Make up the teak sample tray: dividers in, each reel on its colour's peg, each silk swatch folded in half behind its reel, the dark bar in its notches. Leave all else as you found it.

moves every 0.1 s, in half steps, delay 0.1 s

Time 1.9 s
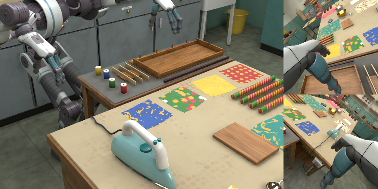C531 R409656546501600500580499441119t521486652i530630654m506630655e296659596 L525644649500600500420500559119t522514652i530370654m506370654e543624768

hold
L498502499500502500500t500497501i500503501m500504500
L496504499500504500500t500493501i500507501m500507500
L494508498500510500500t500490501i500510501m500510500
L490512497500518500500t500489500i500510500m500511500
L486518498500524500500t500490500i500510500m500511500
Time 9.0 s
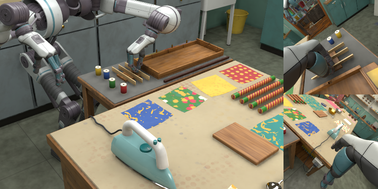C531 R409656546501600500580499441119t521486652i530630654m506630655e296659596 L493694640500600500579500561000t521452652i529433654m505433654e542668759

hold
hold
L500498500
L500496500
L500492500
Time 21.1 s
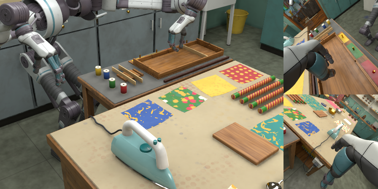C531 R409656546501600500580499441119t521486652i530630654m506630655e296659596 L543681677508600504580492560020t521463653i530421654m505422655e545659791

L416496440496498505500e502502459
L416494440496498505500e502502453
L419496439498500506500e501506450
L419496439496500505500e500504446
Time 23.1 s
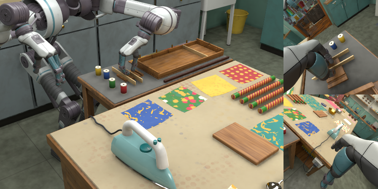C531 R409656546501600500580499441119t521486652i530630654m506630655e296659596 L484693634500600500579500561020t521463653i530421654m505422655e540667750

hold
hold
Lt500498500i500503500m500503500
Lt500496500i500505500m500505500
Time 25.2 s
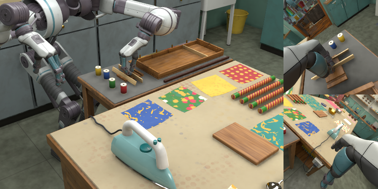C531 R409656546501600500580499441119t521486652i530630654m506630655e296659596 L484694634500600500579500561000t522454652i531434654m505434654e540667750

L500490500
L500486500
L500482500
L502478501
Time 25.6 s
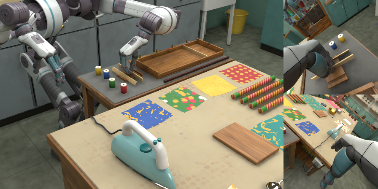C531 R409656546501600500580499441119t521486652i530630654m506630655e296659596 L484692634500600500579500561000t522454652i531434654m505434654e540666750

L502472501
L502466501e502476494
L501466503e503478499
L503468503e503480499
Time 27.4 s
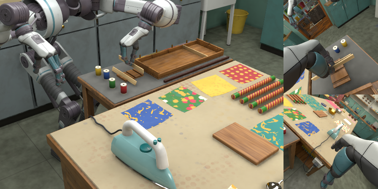C531 R409656546501600500580499441119t521486652i530630654m506630655e296659596 L485681635500600500579500561000t522454652i531434654m505434654e541660749

hold
L507500504
L519498512
L536496526499500502500
L553496538
L567496548
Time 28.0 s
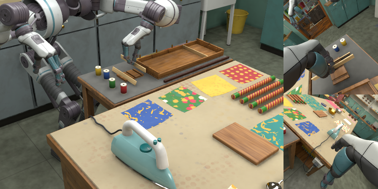C531 R409656546501600500580499441119t521486652i530630654m506630655e296659596 L490681638499600499579501561000t522454652i531434654m505434654e542661755

L576496553499502502500e511500564
L579496554e510498568
L579500556e507502565
L579502556501500503500e504504560
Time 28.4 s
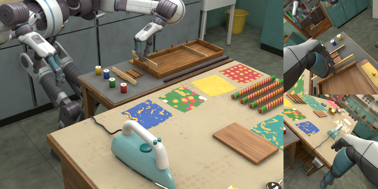C531 R409656546501600500580499441119t521486652i530630654m506630655e296659596 L505680649498600498579502561000t522454652i531434654m505434654e544662769

L579502556e503504558
L579502556e502504555
L577504556500500500500e500502552
L579502556e499500550
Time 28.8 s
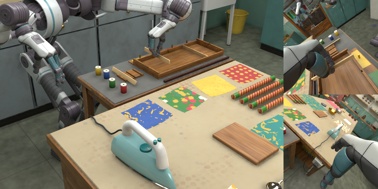C531 R409656546501600500580499441119t521486652i530630654m506630655e296659596 L522680661497600498579504561000t522454652i531434654m505434654e545663781

L579502556500502500500e498500546
L575504555499502502500e498500541
L570506551e498496541
L560508544
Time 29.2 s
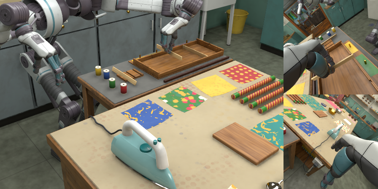C531 R409656546501600500580499441119t521486652i530630654m506630655e296659596 L537681672496600497580505560000t522454652i531434654m505434654e544663791

L550510535t503479492m501509495
L538514527
L528516519
L517518514
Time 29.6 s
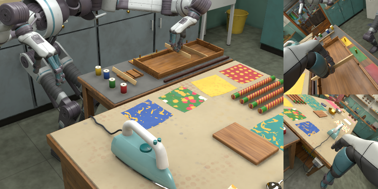C531 R409656546501600500580499441119t521486652i530630654m506630655e296659596 L547683679496600497580505560000t522454652i531434654m505434654e544664795

L512516508
L507512504
L505508504
hold
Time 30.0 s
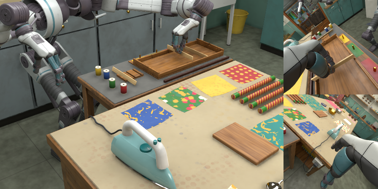C531 R409656546501600500580499441119t521486652i530630654m506630655e296659596 L549686681496600497580505560000t522454652i531434654m505434654e543665796

hold
hold
L500502500
L500502500498500499500
L500504500498502499500
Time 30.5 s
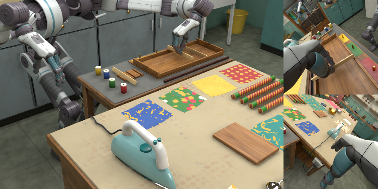C531 R409656546501600500580499441119t521486652i530630654m506630655e296659596 L549687681496600497580505560000t522454652i531434654m505434654e543665796

L500504500
L501506498
L501506498
L500508500
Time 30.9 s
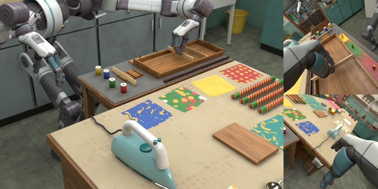C531 R409656546501600500580499441119t521486652i530630654m506630655e296659596 L550688681496600496581505559000t522454652i531434654m505434654e543666796

L499508502
L500508500
L500506500
hold
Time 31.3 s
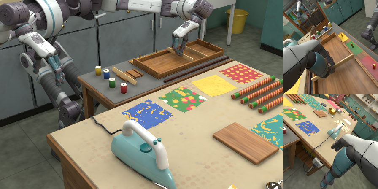C531 R409656546501600500580499441119t521486652i530630654m506630655e296659596 L549689681496600496581505559000t522454652i531434654m505435654e543666796

hold
L500500500
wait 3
L500502500
L500504500
L500506500
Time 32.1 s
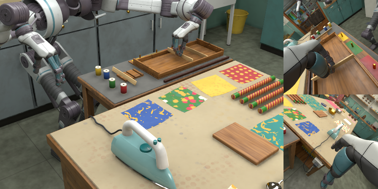C531 R409656546501600500580499441119t521486652i530630654m506630655e296659596 L549690681496600496581505559000t522454652i531434654m505435654e543667796

L500508500
L500508500
L500508500
L500508500
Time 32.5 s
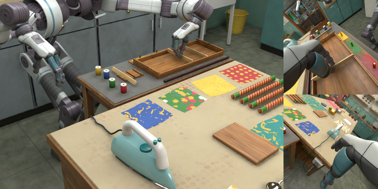C531 R409656546501600500580499441119t521486652i530630654m506630655e296659596 L550691681496600496581505559000t522454652i531434654m505435654e543667796

L500508500
L500506500
L500504500
Le500494506
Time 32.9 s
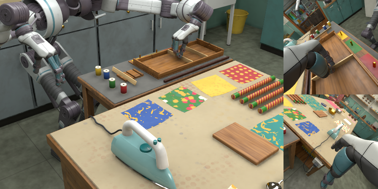C531 R409656546501600500580499441119t521486652i530630654m506630655e296659596 L550693681496600496581505559000t522454652i531434654m505435654e543668797

L500502500
hold
hold
Lt501489497i499508497m501505498
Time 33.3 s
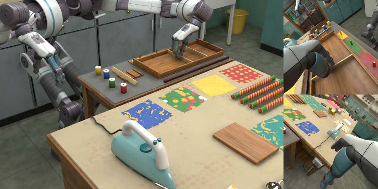C531 R409656546501600500580499441119t521486652i530630654m506630655e296659596 L550693681496600496581505559000t522454653i531434655m505435654e543668797

Lt500499500i500501500m500501500
Lt500501500i500499500m500499500
hold
Lt500500499i500499499m500499499
Lt500501500i500499500m500499500
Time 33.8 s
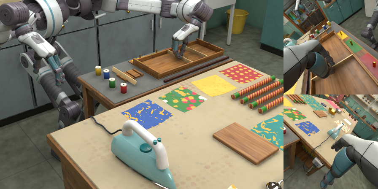C531 R409656546501600500580499441119t521486652i530630654m506630655e296659596 L550693681496600496581505559003t522456653i531432655m505433654e543668797

Lt500504500i500495500m500494500
Lt500510500i500489500m500489500
Li499489500m500488500
Lt500506500
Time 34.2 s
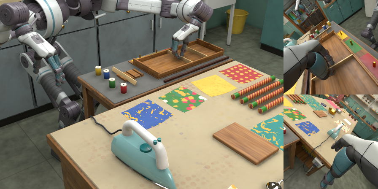C531 R409656546501600500580499441119t521486652i530630654m506630655e296659596 L550693681496600496581505559021t522464653i531423654m505423654e543668797

Lt500501500
Lt500499500
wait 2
L500494500
L500488500
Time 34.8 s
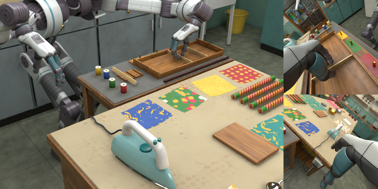C531 R409656546501600500580499441119t521486652i530630654m506630655e296659596 L550693681496600496581505559025t522465653i530420655m505419654e543668797

L498476499
L494468498
L488462492e504480495
L478464485
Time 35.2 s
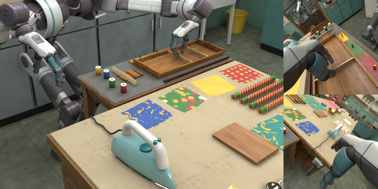C531 R409656546501600500580499441119t521486652i530630654m506630655e296659596 L548687680496600496580505559025t522465653i530420655m505419654e543665796

L459470470501500498500
L440478458
L425486445501498498500
L418492441e504494453
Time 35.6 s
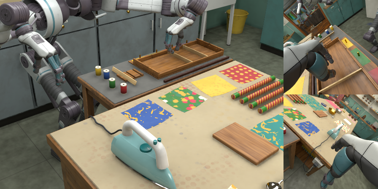C531 R409656546501600500580499441119t521486652i530630654m506630655e296659596 L537682672498600497580504560025t522465653i530420655m505419654e544664790

L413494437503498499500e503492449
L413494437e503494444
L413494437e501496442
L415494438500500500500
